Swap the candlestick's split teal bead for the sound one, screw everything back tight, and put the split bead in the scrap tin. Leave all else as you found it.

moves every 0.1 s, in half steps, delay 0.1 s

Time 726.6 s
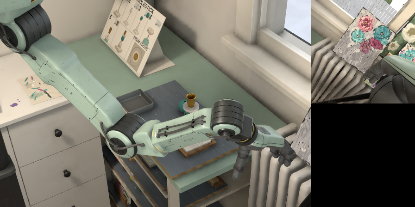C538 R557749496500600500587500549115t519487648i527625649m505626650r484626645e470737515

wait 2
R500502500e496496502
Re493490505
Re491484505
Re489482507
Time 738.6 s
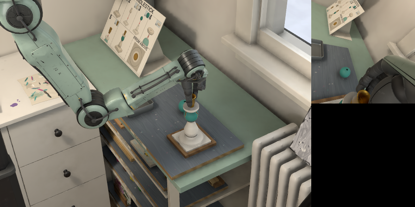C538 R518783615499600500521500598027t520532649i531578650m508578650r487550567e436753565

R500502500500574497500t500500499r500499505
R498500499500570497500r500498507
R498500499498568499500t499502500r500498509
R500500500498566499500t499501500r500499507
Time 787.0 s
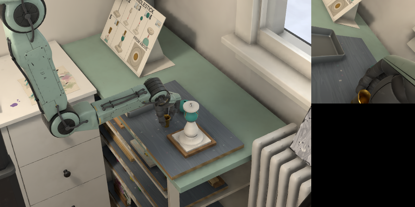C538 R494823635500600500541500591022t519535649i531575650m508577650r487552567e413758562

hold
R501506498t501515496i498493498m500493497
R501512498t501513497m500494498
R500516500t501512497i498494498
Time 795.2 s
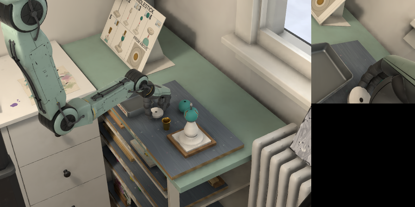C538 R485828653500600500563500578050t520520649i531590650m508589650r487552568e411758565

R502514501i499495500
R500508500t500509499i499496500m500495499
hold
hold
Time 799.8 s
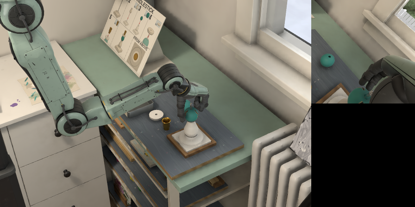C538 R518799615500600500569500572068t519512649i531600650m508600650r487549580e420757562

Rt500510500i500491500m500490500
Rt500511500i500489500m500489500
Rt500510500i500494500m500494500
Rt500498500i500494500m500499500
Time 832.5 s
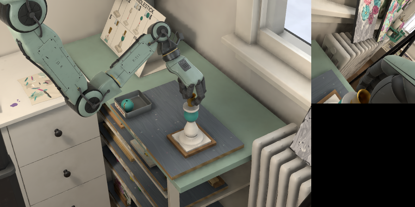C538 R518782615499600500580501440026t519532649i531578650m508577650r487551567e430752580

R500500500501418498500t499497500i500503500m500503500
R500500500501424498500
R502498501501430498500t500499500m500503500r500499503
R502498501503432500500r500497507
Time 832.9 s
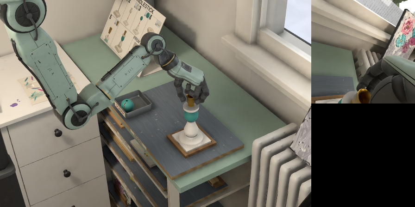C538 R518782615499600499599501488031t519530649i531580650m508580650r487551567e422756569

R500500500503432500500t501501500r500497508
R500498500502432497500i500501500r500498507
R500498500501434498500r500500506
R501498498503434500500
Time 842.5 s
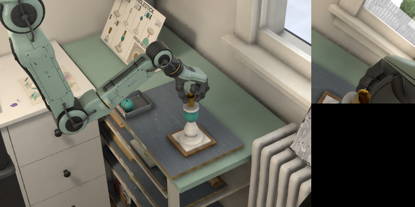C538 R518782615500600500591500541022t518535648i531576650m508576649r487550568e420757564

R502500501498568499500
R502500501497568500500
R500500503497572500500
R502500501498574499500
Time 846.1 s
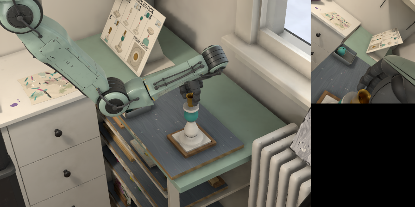C538 R518782615501600501453500588032t519530649i531582650m508581649r487548579e454744569

R497500500499498502500
hold
Rt500502500i500499500
R500500500500502500500t500506500i500496500m500496500
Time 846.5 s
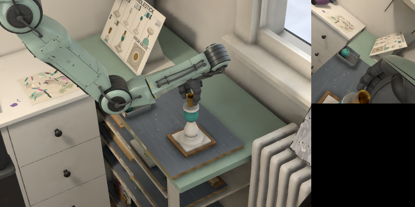C538 R518782615500600500451500587032t519530649i531582650m508581649r487548579e456743570

Ri500492500m500492500
R500500500500504500500t500501500i500496500m500496500
Ri500495500
R500500500500508500500t501507498i499499499m500499499
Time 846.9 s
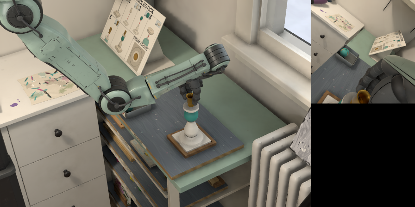C538 R518782615500600500453500588025t519532649i531577650m508577650r487548579e456743570

R500500500500518500500t501513497i499496499m500496498r500501497
R500500500500544500500t502514497m500495499r500500496
R500500500500568500500m500495499
R497500500500582500500i499495498r500500497
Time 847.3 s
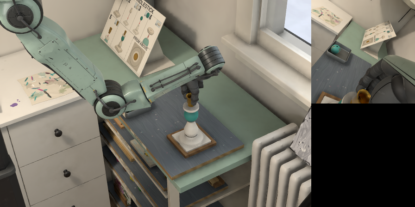C538 R518782615500600500475500597023t519534649i531577650m508576650r487548576e451746568

R499500502500586500500t502513497i499494498m500494498r500500497
R499502502500584500500t502515496i499493498r500500497
R499500502501580498500t502516496m500493497r500501497
R499500502500576497500r500501497
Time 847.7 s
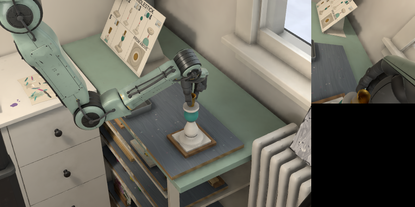C538 R518782615499600500538500593022t519535649i531576650m508576650r487548573e435753565

R499500502498574499500r500501497
R499500502498570499500
R499500502498566499500t503515496r500501498
R499500502498566499500
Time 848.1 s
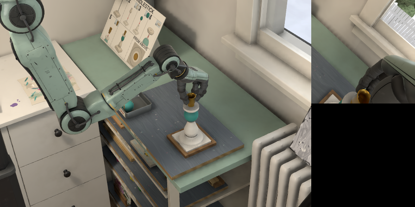C538 R518782615499600500581500559022t518535649i531576650m508577650r487550569e423756564

R499500502498566499500
R499500502498566499500r500502499
R500500500498566499500
R502502501500568500500
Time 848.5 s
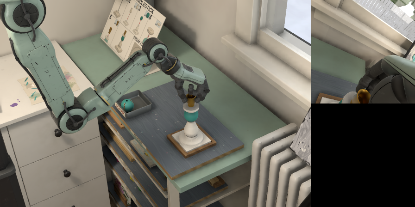C538 R518782615500600500599500513022t519535649i531576650m508576650r487551568e419757566

R502502501499572502500
R502500501497574500500
R502500501497578500500
R502500501499582502500
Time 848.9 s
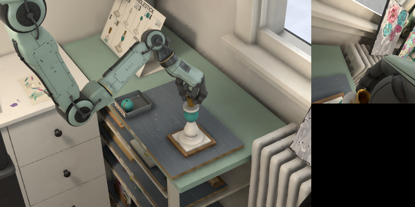C538 R518782615500600501591500459022t519535649i531576650m508576649r487552567e424755572

R500500500499578502500
R500500500499568502500
R500500500498544503500
R500500500498518503500
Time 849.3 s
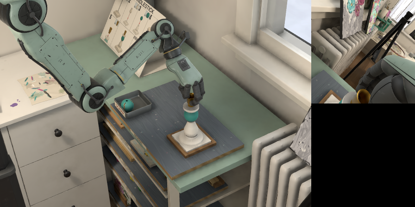C538 R518782615501600501557500418022t519535649i531576650m508576649r487552567e433751583

hold
hold
R500500500500494500500t502510498i499495499m500496499
R500500500500484500500t500502500i500499500m500499500
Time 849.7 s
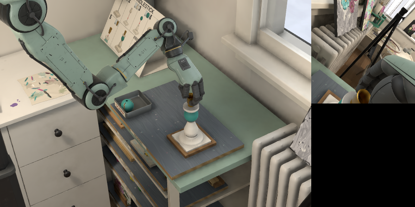C538 R518782615500600500554500416022t519535649i531576650m508576649r487552567e435749585

R500500500500458500500t500499500i500501500m500501500
R500502500500430500500
R500502500500418500500t499499500i500501500m500501500
R500500500501418498500i500501500m500501500
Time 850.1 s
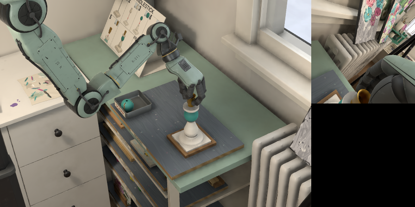C538 R518783615499600500582500442026t520533649i531578650m508578650r487552567e429753579

R500498500501420498500t499497500i500503500m500504500
R500500500501426498500
R500500500501430498500m500502500r500499502
R500500500503432500500t501500500r500497507
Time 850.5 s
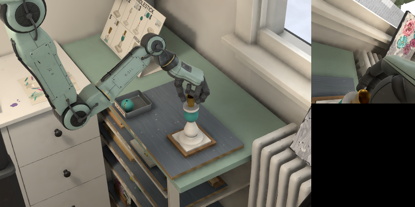C538 R518783615500600499600500498032t519530649i531581650m508581650r487552568e421756569

R500500500503432500500r500497508
R498500499500434500500i499501500r500498508
R498500499500434500500r500499505
R500500500502432501500r500500503
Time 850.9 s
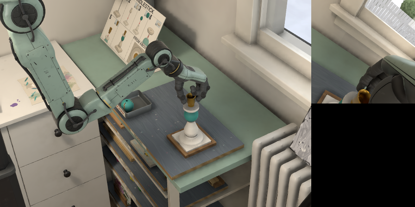C538 R518782615500600499588500547032t520530649i531581650m508581650r487549577e420757565

R503500500502432501500r500500502
R503500500502430501500
R500500500502426501500
R500500500502422501500
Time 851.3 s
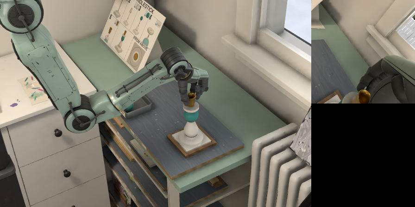C538 R518783615501600499552500585032t520530649i530582650m508581650r487548579e427756564

R500500500500420503500
R500500500500416503500
R501498498500412503500
R501498498500416503500
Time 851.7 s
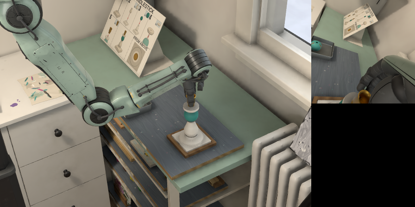C538 R518783615501600500492500600032t520530649i530582650m508581650r487549579e442750566

R502498501499430502500
R499498502499458502500
R497498500499484502500
R498498499
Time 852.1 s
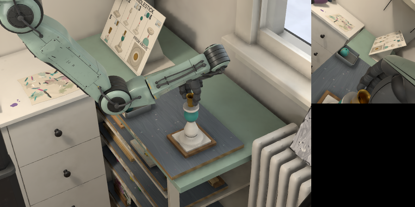C538 R518783615500600500451500587032t520530649i530582650m508581650r487549579e455743570

R500498500
Rt500503500i500498500m500499500
R500500500500502500500t500506500i500494500m500495500
R500500500500504500500t500506500
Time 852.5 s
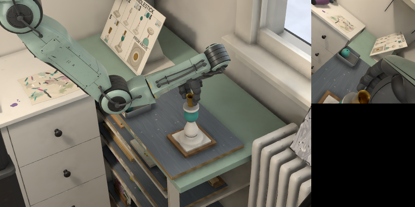C538 R518782615500600500451500587030t520532649i530581650m508581650r487549579e456743570

Rt500501499i500494500m500495500
R499500502500504500500t500503499i500499500m500499500
R500500500500510500500t500509498i500497499m500498499r500500499
R500500500500518500500t501516496i499495498m500496498r500500496
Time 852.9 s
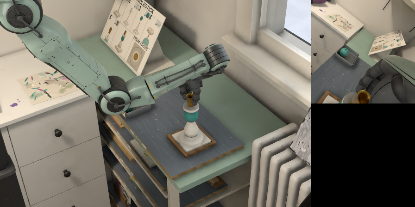C538 R518782615500600500454500589025t520532649i531576650m508577650r487548579e455743570

R500500500500542500500t502519495i499493497m500494497
R500500500500568500500i499493498r500500496
R499500502500582500500m500494498r500500497
R499500502501586498500r500500497
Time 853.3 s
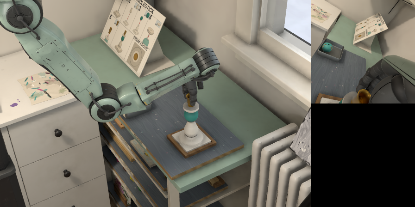C538 R518783615499600499491501600022t519535649i531576650m508577649r487549575e448748567

R499500502501584498500t503516496r500501497
R499500502501580498500r500501497
R499500502498576499500
R500500503498572499500r500501497
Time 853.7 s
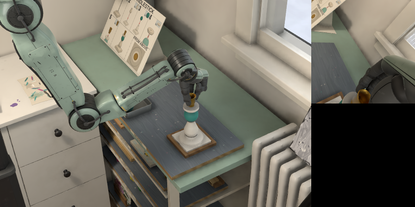C538 R518783615499600500551500586022t519535649i531576650m508577650r487550571e431754564

R500500503498570499500
R499500502500568497500
R500500500500566497500t504516496i498492498r500501498
R502500501498566499500
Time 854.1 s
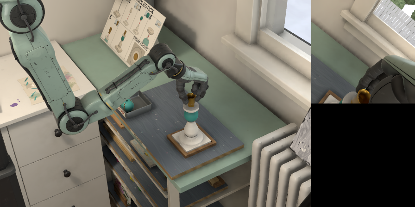C538 R518783615500600501588500548022t519535649i531576650m508577650r487550568e421757564

R502500501497566500500
R502500501500566500500
R502500501500568500500
R500500500497570500500
